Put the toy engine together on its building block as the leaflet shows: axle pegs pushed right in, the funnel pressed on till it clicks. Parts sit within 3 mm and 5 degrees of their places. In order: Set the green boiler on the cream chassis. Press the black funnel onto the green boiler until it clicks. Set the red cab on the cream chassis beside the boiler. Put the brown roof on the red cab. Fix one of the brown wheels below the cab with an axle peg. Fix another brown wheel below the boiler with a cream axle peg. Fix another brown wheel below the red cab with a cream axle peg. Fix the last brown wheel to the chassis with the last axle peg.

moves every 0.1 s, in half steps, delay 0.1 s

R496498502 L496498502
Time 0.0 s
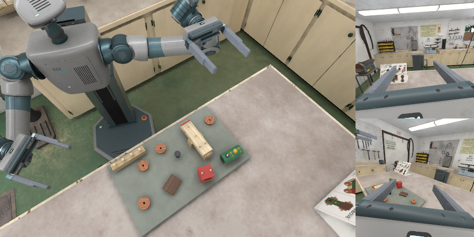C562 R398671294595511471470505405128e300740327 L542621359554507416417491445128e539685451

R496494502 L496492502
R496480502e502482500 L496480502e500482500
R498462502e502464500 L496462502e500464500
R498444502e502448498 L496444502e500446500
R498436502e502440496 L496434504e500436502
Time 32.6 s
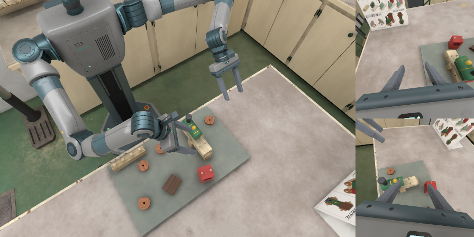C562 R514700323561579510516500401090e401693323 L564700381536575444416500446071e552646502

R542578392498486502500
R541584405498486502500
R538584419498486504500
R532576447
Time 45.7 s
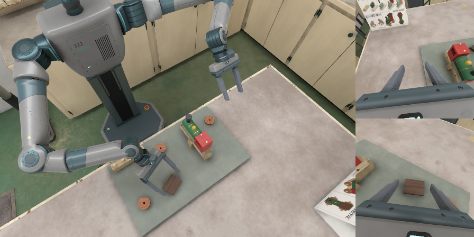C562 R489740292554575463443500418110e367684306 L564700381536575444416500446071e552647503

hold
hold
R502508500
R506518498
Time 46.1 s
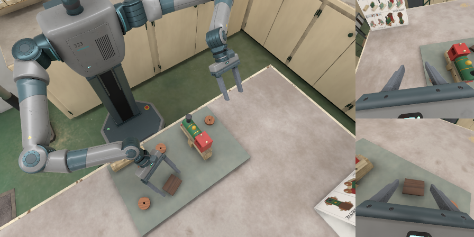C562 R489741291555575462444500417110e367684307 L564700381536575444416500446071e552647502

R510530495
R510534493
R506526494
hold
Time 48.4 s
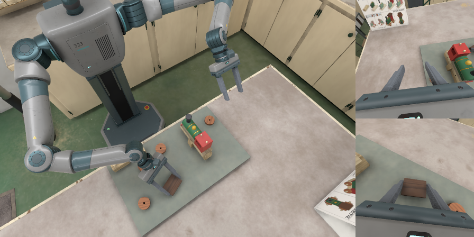C562 R491747290555575462443500418079e369688308 L564700381536575444416500446071e552647502

R511404517500468500500e490436481
R520398531500458500500e494424480
R529400542500452500500
R538406553500450500500
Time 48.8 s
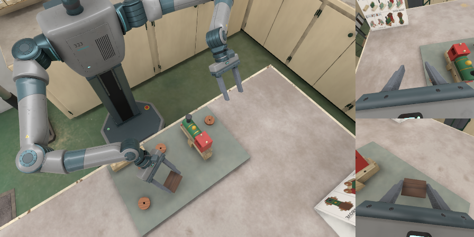C562 R493733292559575470455500411079e368678305 L564700381536575444416500446071e552646502

R547412559500450498500
R553418566502450498500
R556426572502450498500
R556432576500450500500
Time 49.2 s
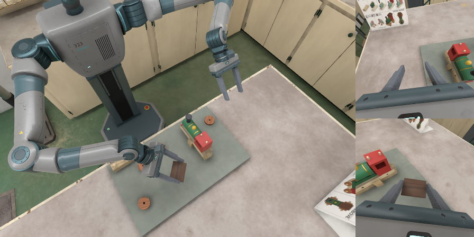C562 R501718301566575488482500402079e371668304 L564700381536575444416500446071e552646503

R558438578500450500500
R560444580500450498500
R563450583500450498500
R563458585500450498500
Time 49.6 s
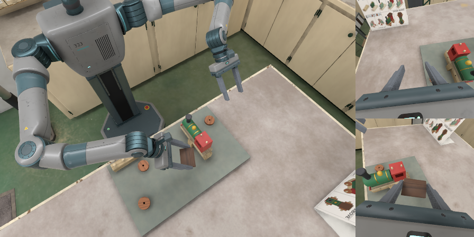C562 R511708313566575507511500401079e381663306 L564700381536575444416500446071e552646502

R563466587500452498500
R563480587500452498500
R561496582500454498500
R543518561500464498500
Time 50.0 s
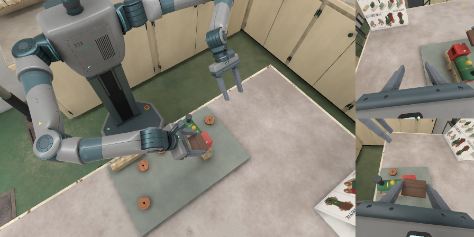C562 R522703327562574526538500408079e395663312 L564700381536575444416500446071e552646502

R523534538500476498500
R505530516
R498516506500494500500
hold
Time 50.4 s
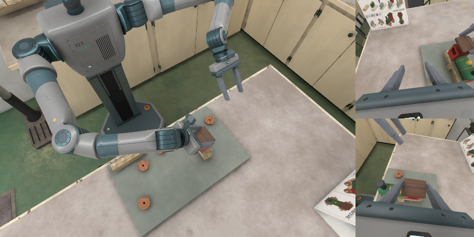C562 R528707335557574536553500415079e404666317 L564700381536575444416500446071e552646502

hold
hold
hold
hold
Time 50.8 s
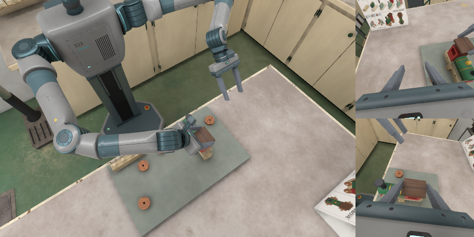C562 R528708335556574537554500416079e405667318 L564700381536575444416500446071e552646502

hold
R496504498
R496512500
R496520500
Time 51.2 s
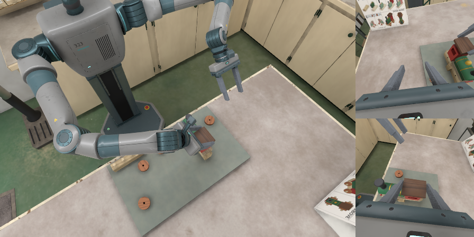C562 R528708335556574537554500416079e405667318 L564700381536575444416500446071e552646502

R498524500
R496518500
hold
hold
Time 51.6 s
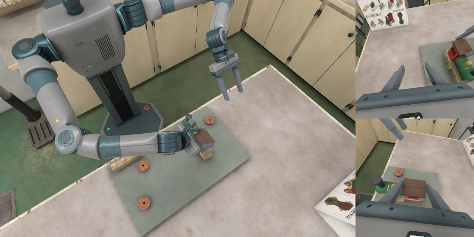C562 R528711335556574537554500416079e405669318 L564700381536575444416500446071e552646502

hold
hold
R496502500500500500514
hold
hold
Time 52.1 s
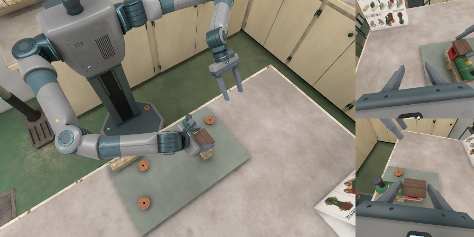C562 R528712335556574537554500416093e405669318 L564700381536575444416500446071e552646502

hold
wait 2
R490476497
R483452491500502500460
R472422480500506500460
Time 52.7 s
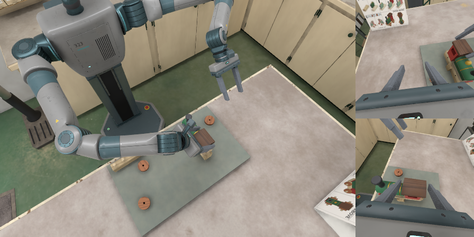C562 R528712335556574537554500416093e405669318 L564700381536575444416500446071e552646502

R464404473500512500460
R452394456500520500490
R437398441500528500490
R422414426500536498490
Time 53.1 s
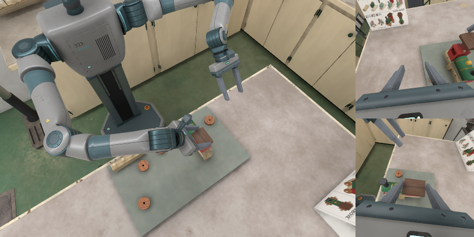C562 R523698330558574533549500413078e399661314 L564700381536575444416500446071e552646502

R407436419500540498500
R390462428500540498500
R377486445502538500500e366482458
R367506468502534500500e361492465
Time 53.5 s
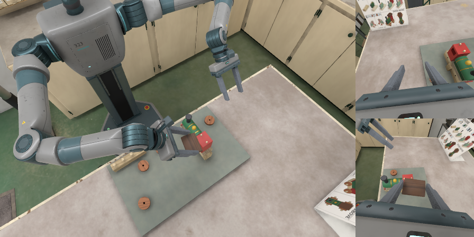C562 R510686318565574519529499404078e382654306 L564700381536575444416500446071e552646502

R363520487502530500500e361500473
R362532503500526500500e364510480
R364540511500524500500
R367546516500522500500
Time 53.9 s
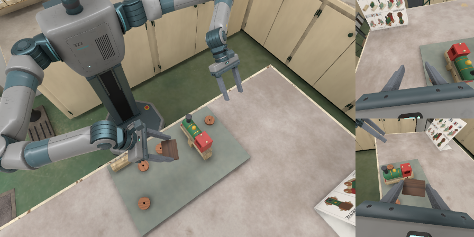C562 R488689314568573507510499401078e358653301 L564700381536575444416500446071e552646503

R371554518502520500500
R373560518502520502500
R375566518502520502500
R377570518500520502500
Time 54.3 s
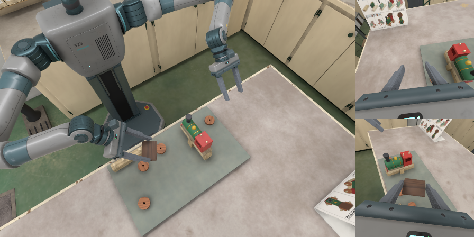C562 R467697317568573498498499400078e338657301 L564700381536575444416500446071e552646503

R381576517500520500500e396542524
R387584515500522500500e400546528
R394590508500524500500e406550531
R410594501502524500500e420554532
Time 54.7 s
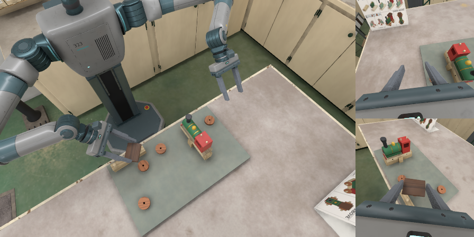C562 R447709319568573490485499401078e319664305 L564700381536575444416500446071e552647503

R427592494500522500500e438550529
R451584494500518500500
R471568494500512500500
R486542497
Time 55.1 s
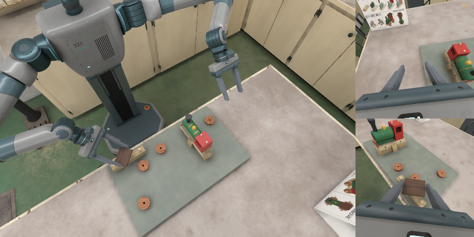C562 R434725319566573481473500404078e308673310 L564700381536575444416500446071e552647502

R494520498
hold
hold
hold
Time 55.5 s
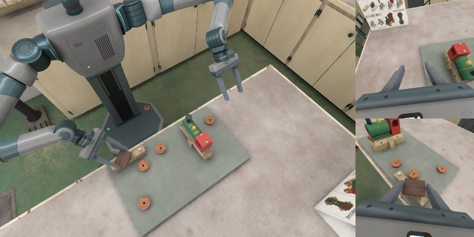C562 R433730319566573479470500404078e307676311 L564700381536575444416500446071e552647502

hold
R498510500
R500516500502502502500
R498524500
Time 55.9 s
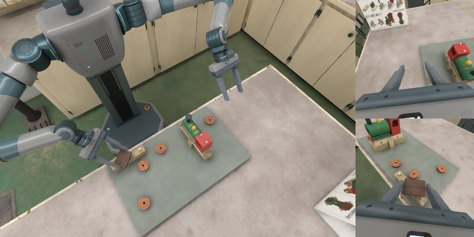C562 R433730319566573479470500404078e307676311 L564700381536575444416500446071e552647502

R498530500
R496538500
R496544500
R494546500
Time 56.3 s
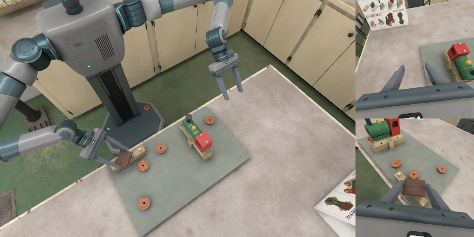C562 R434730319567571479470499405078e306677312 L564700381536575444416500446071e552646502

hold
hold
hold
hold
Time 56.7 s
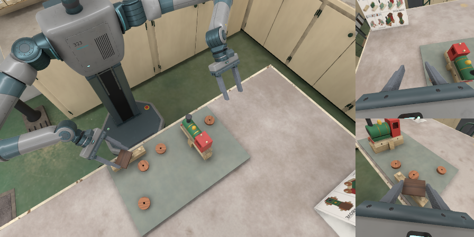C562 R434730319568570478470499405078e306678312 L564700381536575444416500446071e552646502

R494524500
R496500498
R503466488e519460482
R510430475503500508500e525444480
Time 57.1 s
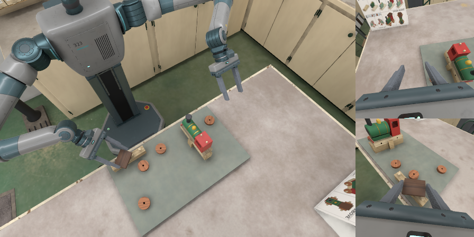C562 R433730319566572479470500405078e306678312 L564700381536575444416500446071e552647502

R516392469500500506500e526428478
R514390475e523434482
R504454494502500504500e515472491
R493530511e504516502
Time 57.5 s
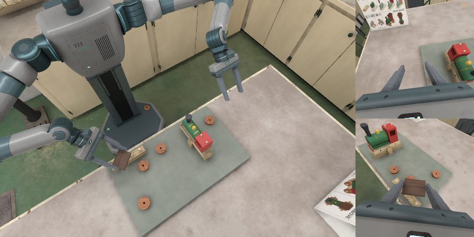C562 R436716314564575480470500405078e310668309 L564700381536575444416500446071e552646502

R484584523502500502500e495544508
R480596530e495552512
R484580525
R487562519
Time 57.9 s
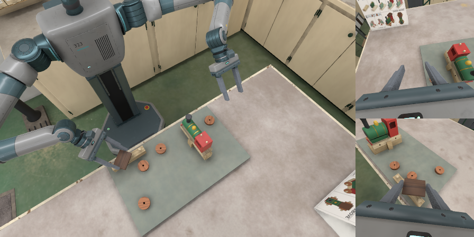C562 R434727317562576480469501405078e309672309 L564700380536575444416500446071e552647502

R493536511500500502500
hold
R496524504502500506500
hold
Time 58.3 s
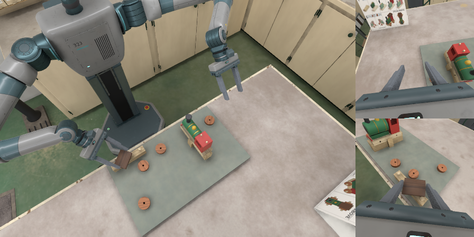C562 R433730318564574479470500405078e308675311 L564700381536575444416500446071e552646502

hold
hold
hold
R496534502502500504500
R496546504
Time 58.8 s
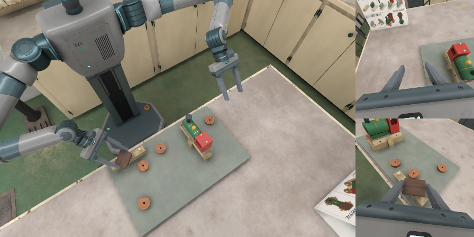C562 R433730318564574480470500405078e308676311 L564700381536575444416500446071e552647502

R496556504
R494564502504500506500
R494566502
hold
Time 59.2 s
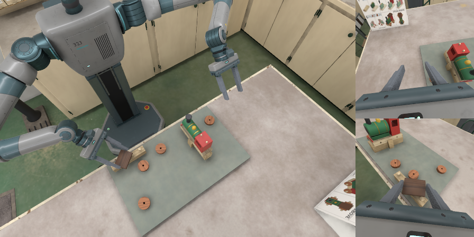C562 R434730319566572478470499405078e307677312 L564700381536575444416500446071e552646502

hold
hold
hold
R496546502
R496522500
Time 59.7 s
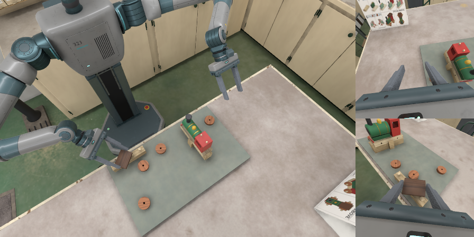C562 R434731319567571478471499404078e306678312 L564700381536575444416500446071e552646502

R503488490e525472484
R510452477507500511500e529452480
R516412471505500508500e526434478
R514392475e519430482
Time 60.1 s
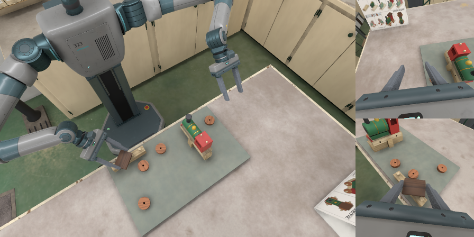C562 R434730317563575481470501405078e309675310 L564700380536575444416500446071e552647502

R502450494500500502500
R491528513500500502500
R484584523502502502500
R482596527
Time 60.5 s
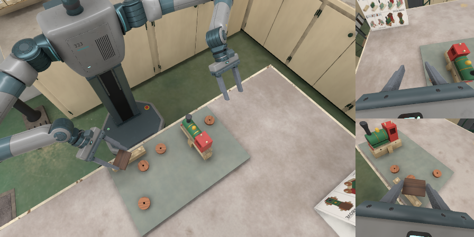C562 R436720315562576481470501405078e311668308 L564700381536575444416500446071e552647503

R484582523
R489562517500500500500
R489546511
hold
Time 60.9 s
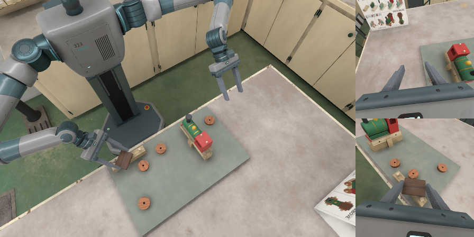C562 R434731318563575481469502405078e309676310 L564700381536575444416500446071e552647502

hold
hold
hold
hold
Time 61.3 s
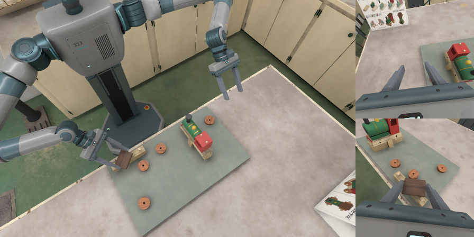C562 R434731318565574480469501405078e308677311 L564700381536575444416500446071e552647502

hold
R492550507
R492556507505498510500e516512499
R492560507e514514499
R492566507e516516499
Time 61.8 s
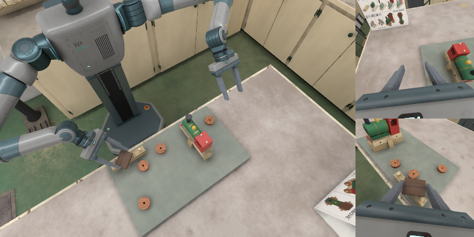C562 R434731318565573480470500405078e308677311 L564700381536575444416500446071e552647502

R492576507505500512500
R492584507
R500502496500500500500
hold
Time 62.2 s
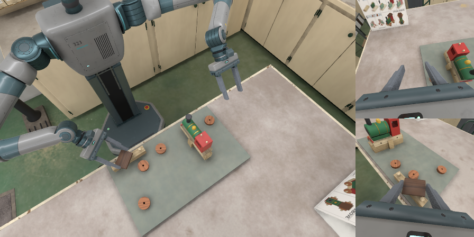C562 R434731318567571478470499405078e307677312 L564700381536575444416500446071e552646502

hold
L498496498
hold
hold
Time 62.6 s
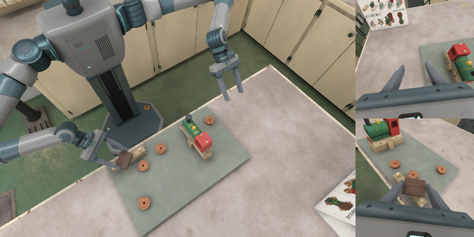C562 R434730317567572479470500404078e307677312 L564700380536575444416500446071e552647502

hold
hold
R498480500
R502452500e505466490
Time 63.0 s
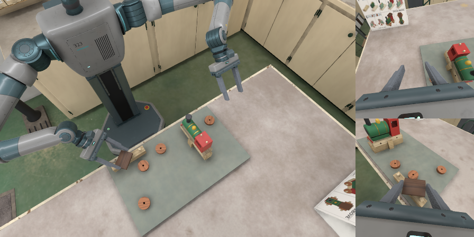C562 R434730318567572479470500405078e307677312 L564700381536575444416500446071e552647502

R514414497500492502500
R530388496500484504500
R554378496500478506500
R576380496502474506500e578424466
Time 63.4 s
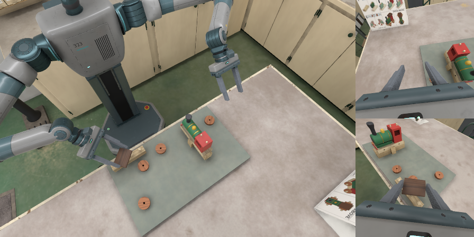C562 R437717317566573483475500403078e309670309 L564700380536575444416500446071e552646502

R596392497502474504500e600430466
R608404496500474504500
R618418499500476504500
R624426500498476504500
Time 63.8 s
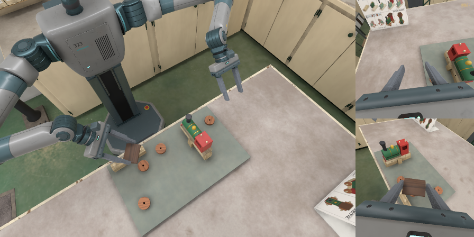C562 R453700316566575493490500401078e323658304 L564700380536575444416500446071e552646502

R631436504498478504500
R635446504498478504500
R637458507500478504500e651470504
R639468511500476504500
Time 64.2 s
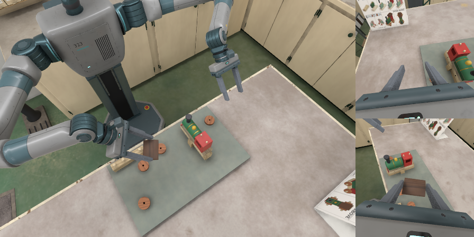C562 R475690316563577502503500400078e346651301 L564700380536575444416500446071e552646502

R640480517498474504500
R638490525496472504500
R634502542496470504500
R627516558496466504500
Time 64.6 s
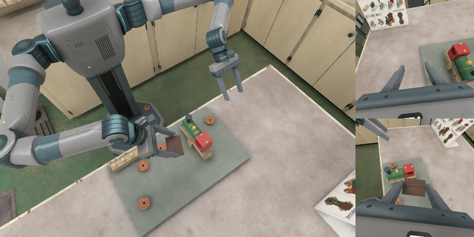C562 R498687318559580512519501402078e371648303 L564700380536575444416500446071e552647502

R616534575496464506500
R605548582496462506500
R590566571494462506500
R576576554494464506500
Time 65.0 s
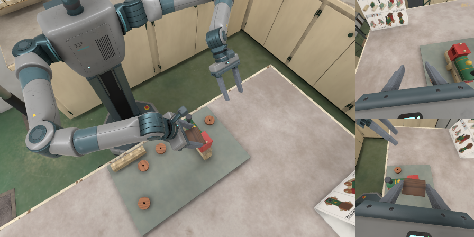C562 R518692330552582523539501408078e396650312 L564700381536575444416500446071e552647502

R552574530496474504500
R531566514498484502500
R510542503498492500500
hold
